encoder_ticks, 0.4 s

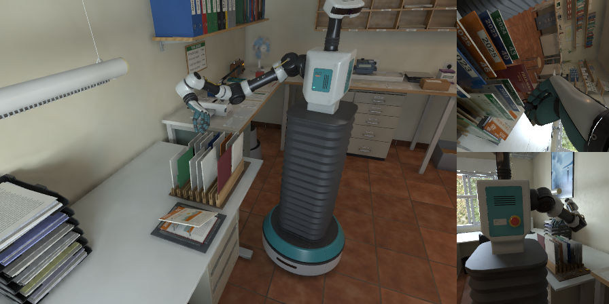R joints 37 51 80 95 -101 -109, 510 -423 344, 55 16 -82, -28 96 0, 14, tips 15 33 124, 21 61 125, 4 61 125, -12 61 121, -28 64 109. Torso joints 410. Base. Camera 1322 319 864, -70 -50 -51, -56 83 -4
2469,2629,2955,3129,898,805,14,15,33,124,21,61,125,4,61,125,-12,61,121,-28,64,109,410,0,0,2048

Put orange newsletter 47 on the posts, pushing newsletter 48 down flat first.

2471,2626,2955,3125,897,806,14,15,33,124,21,61,125,4,61,125,-12,62,121,-27,63,110,410,-74,-42,2035
